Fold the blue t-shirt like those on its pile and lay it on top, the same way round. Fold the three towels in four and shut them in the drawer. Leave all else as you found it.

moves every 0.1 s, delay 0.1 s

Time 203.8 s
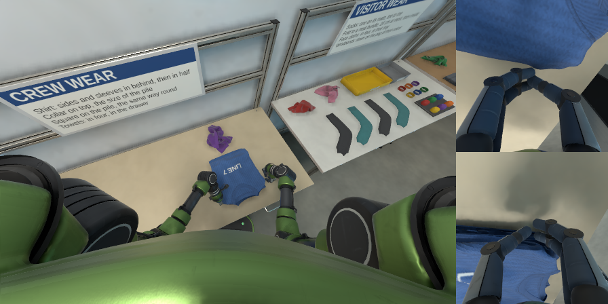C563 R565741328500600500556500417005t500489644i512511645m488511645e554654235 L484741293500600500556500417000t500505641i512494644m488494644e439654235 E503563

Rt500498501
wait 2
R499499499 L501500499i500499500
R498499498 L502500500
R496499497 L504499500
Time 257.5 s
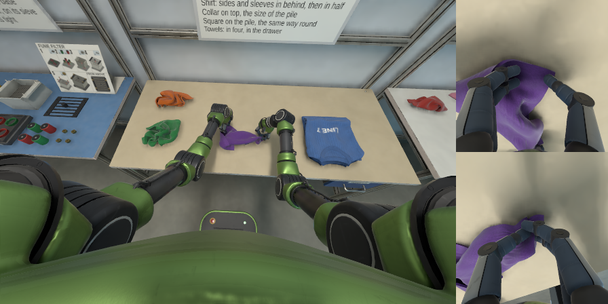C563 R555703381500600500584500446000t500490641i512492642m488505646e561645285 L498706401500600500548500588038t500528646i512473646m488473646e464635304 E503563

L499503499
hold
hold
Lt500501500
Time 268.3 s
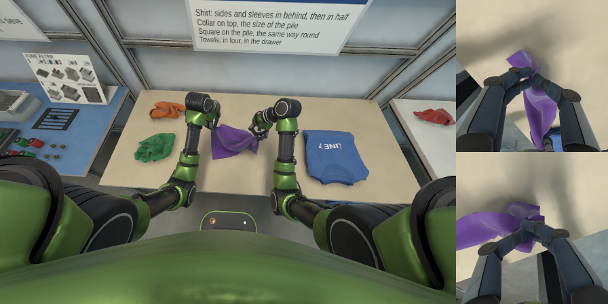C563 R539661354500600500591500458000t500490641i512492642m488504646e556650273 L483661369501600500551500586000t500508645i512492646m488493646e455649281 E503563

R497499484 L497499483 B511499500
R497499486 L497500485 B510499500
R497500487 L497500487 B508499500
R498499489 L498500489 B507499500
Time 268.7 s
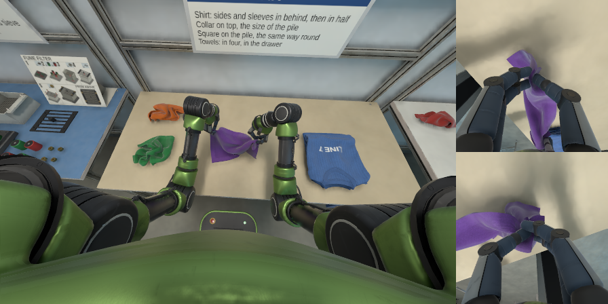C563 R538661349500600500591500458000t500490641i512492642m488504646e556651269 L482661364501600500551500586000t500508645i512492646m488493646e454650277 E503563

R499499490 L499499491 B505499500
R499499493 L499499493 B504499500
R499499495 L499499495
hold
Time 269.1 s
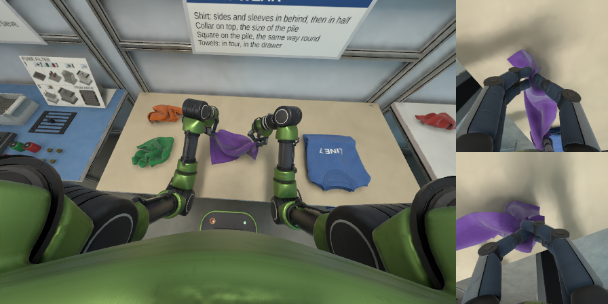C563 R537661346500600500591500458000t500490641i512492642m488504646e556652266 L481661361501600500551500586000t500508645i512492646m488493646e453651275 E503563

hold
hold
hold
hold
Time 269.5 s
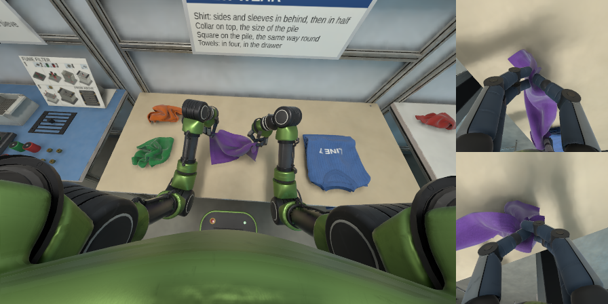C563 R537661346500600500591500458000t500490641i512492642m488504646e556652266 L481661361501600500551500586000t500508645i512492646m488493646e453651275 E503563

R501504506 L500504505
R501509513500499500500 L500509510
R502513519 L499513516500499500500
R502516523500498500500 L499515519
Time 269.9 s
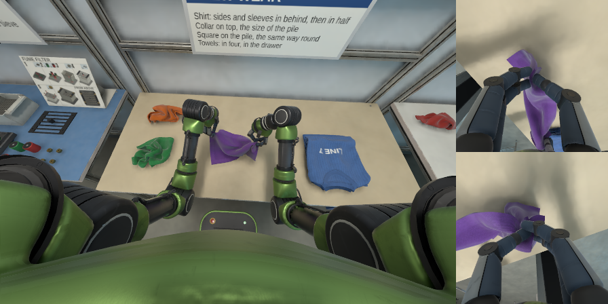C563 R537662348500600500591500458000t500490641i512492642m488504646e556652267 L481662362501600500551500586000t500508645i512492646m488493646e453651276 E503563

R503518525 L499517521
R503519527501498500500 L500518523501499500500
R503520528501498500500 L500520524
R503521529501498500500 L499521525501499500500
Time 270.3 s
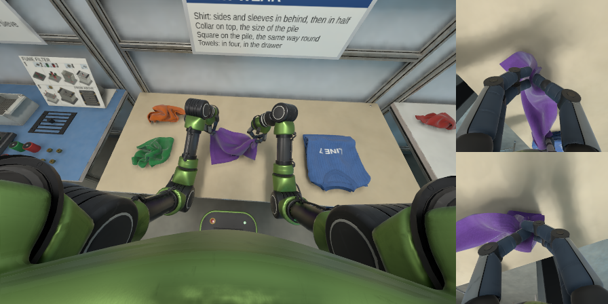C563 R538668356500600499592500460000t500490641i512492642m488504646e556651272 L481668369501600499550500586000t500508645i512492646m488493646e453650279 E503563

R503522530501498500500 L499522526
R503523531501497500500 L499524526501499500500
R502524531 L499524527
R502524531500497500500 L499525527501499500500
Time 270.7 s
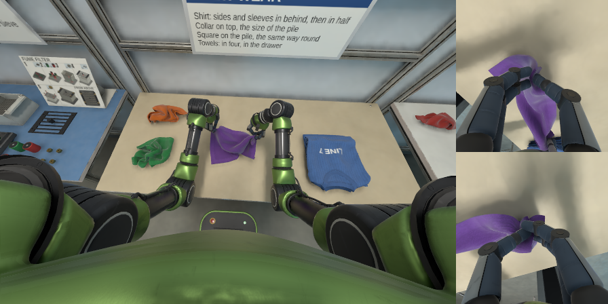C563 R539676366500600500592500462000t500490641i512492642m488504646e556648278 L481676378500600500550500587000t500508645i512492646m488493646e454648283 E503563

R502525531 L499525527501498500500
R502524531501498500500 L499525527
R502524530501498500500 L499524526
R502523528501498500500 L499524525500499500500
